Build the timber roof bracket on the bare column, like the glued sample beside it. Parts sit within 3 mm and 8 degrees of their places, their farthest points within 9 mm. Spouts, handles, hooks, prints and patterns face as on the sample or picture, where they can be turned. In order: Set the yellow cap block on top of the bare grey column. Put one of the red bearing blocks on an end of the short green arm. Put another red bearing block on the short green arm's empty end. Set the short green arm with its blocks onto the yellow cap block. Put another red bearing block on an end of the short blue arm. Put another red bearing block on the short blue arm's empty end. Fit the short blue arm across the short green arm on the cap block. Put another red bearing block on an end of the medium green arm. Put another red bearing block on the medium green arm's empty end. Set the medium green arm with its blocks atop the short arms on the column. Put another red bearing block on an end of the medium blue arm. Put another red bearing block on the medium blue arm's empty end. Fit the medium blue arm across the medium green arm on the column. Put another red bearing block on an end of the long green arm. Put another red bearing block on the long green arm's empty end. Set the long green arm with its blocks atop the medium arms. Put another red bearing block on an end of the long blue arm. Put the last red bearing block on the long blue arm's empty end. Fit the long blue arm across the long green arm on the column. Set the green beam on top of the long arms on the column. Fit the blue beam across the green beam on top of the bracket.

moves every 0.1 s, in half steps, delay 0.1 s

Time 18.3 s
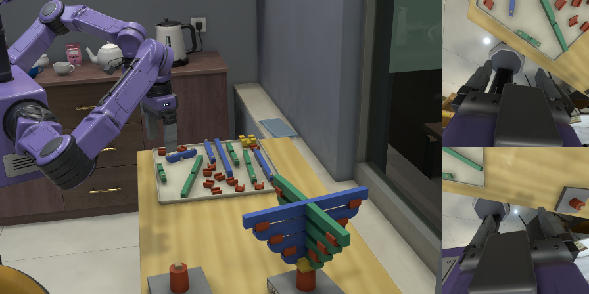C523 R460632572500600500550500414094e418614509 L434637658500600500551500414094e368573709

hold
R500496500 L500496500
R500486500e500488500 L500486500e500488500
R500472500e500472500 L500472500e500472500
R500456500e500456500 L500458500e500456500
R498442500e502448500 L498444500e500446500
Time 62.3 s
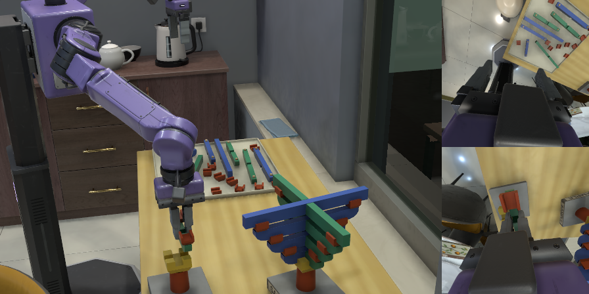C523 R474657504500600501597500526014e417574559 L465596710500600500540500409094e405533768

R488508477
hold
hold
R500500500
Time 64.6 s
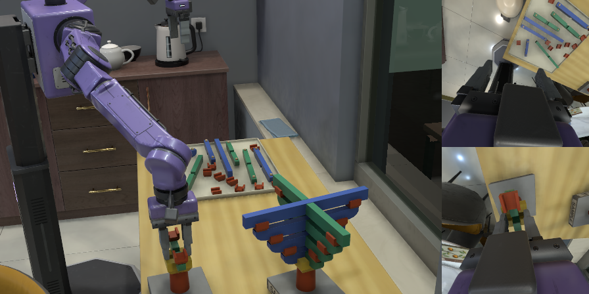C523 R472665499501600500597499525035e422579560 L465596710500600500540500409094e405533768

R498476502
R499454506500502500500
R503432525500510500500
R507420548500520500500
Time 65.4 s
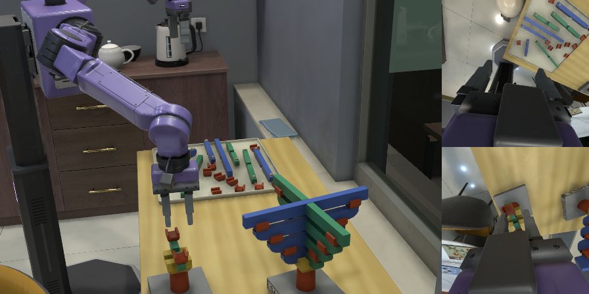C523 R474652512501600499600499508035e411569559 L465596710500600500540500409094e405533768

R522516635502552500500
R522522637502552500500
R520524636502552500500
R520526636502552500500e518468510
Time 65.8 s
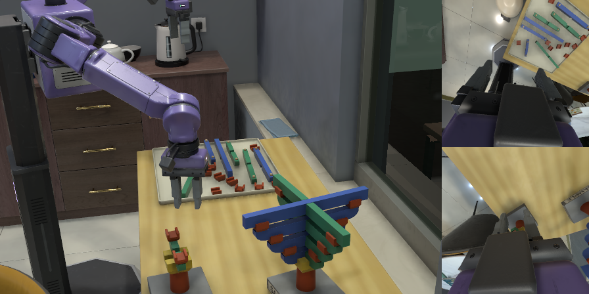C523 R478654536501600499597499476035e407561560 L465596710500600500540500409094e405533768

R518528634502552500500
R519532632502552500500
R521534633502550500500
R520536635500550500500
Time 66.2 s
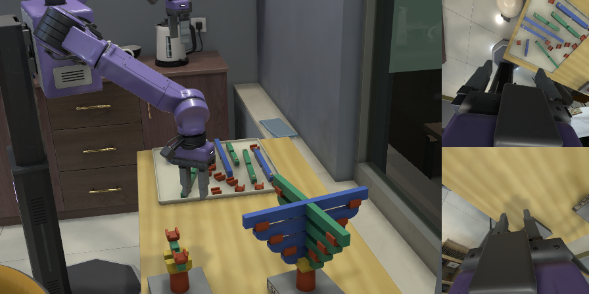C523 R481658554500600499588499453035e410557561 L465596710500600500540500409094e405533768

R520536635500550500500
R520538635500552500500
R521540633500552500500
R521542633500552500500
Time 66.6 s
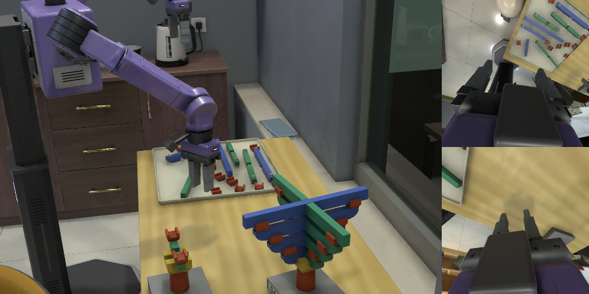C523 R484664575500600499572499431035e417559562 L465596710500600500540500409094e405533768

R521544633500552500500
R521546633500552498500
R521548633500552498500
R521552631500550498500
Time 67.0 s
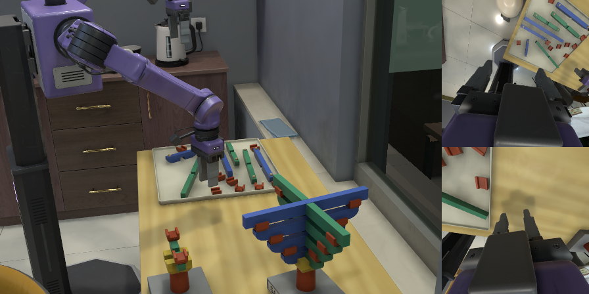C523 R488672596500600499550499414035e427567563 L465596710500600500540500409094e405533768

R518550616500546500500
R516548595500538500500
R511538565500526500500
R506530542502516498500
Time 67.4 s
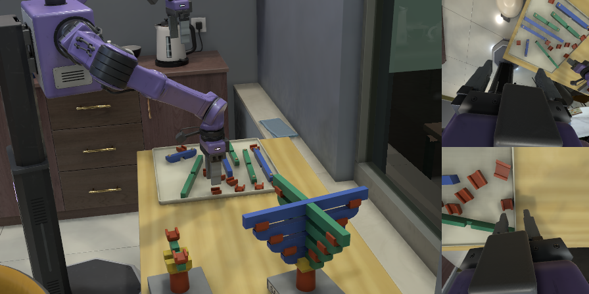C523 R491680615499600499527499404035e438582566 L465596710500600500540500409094e405533768

R502518521
hold
hold
hold
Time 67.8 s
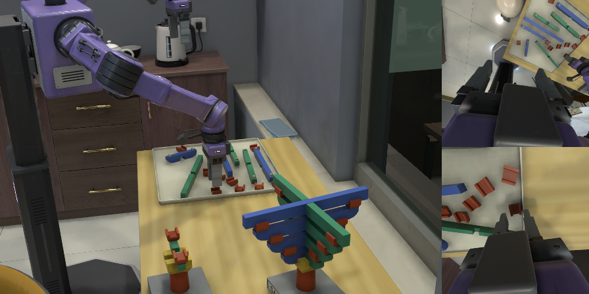C523 R491683618500600500523500403035e440584567 L465596710500600500540500409094e405533768

R502514500
R502528500
R502534500
R502530500
R500522498
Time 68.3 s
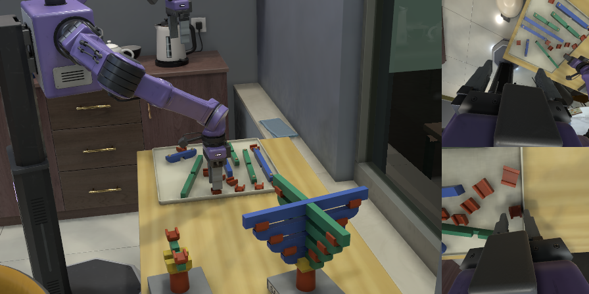C523 R491686618500600500523500403035e441586568 L465596710500600500540500409094e405533768

R500518500
hold
hold
hold
